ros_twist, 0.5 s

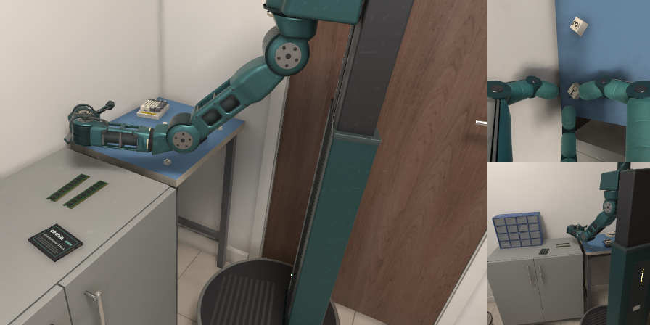R 685 -77 26, 37 -60 -71, -37 60 -71, 28, tips 0 -22 137, 19 11 136, -20 11 137. Base. Camera 43 939 632, 10 -85 -52, -98 -17 9

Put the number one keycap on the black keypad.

twist: {linear: {x: 0.014, y: -0.022, z: -0.025}, angular: {x: 0.00, y: 0.00, z: 0.00}}
gripper: {position: 0.028}
thumb: {thumb_x: 0.000, thumb_y: 0.000, thumb_z: 0.000}
index: {index_x: 0.000, index_y: 0.000, index_z: 0.000}
middle: {middle_x: 0.000, middle_y: 0.000, middle_z: 0.000}
cmd_vel: {linear: {x: 0.000, y: 0.000}, angular: {z: 0.000}}
